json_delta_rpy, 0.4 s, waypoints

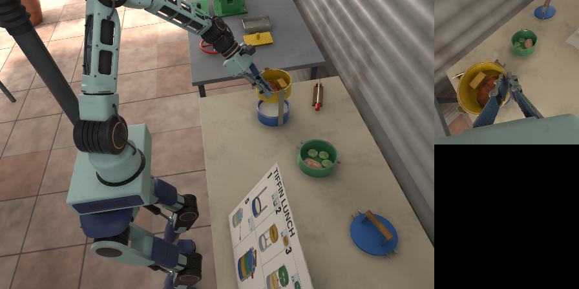R 526 242 179, 56 -33 -76, -51 -86 0, 6. Base. Camera 354 -597 945, -3 64 -77, 99 -10 -12

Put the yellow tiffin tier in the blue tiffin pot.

{"arm": {"position": {"x": -0.9, "y": -1.4, "z": -50.2}, "rotation": {"roll": 0.2, "pitch": 0.0, "yaw": 0.2}, "grip": 0.00}, "base": {"forward": 0.0, "left": -0.1, "turn_left": 0.0}}
